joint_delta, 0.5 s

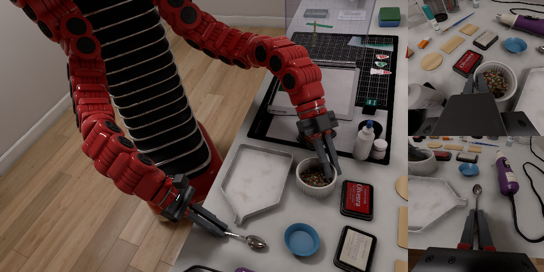R joints -33 14 19 12 -120 19 -45, 767 46 14, 54 54 -64, 71 -70 0, 7. L joints 6 12 16 18 45 -22 -22, 759 342 35, 74 -8 -67, -9 -100 1, 10. Torso joints 605. Camera 1073 23 646, -68 10 -72, 34 92 -19

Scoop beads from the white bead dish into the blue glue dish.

R486499522514505516557494 L502502509515494484525490
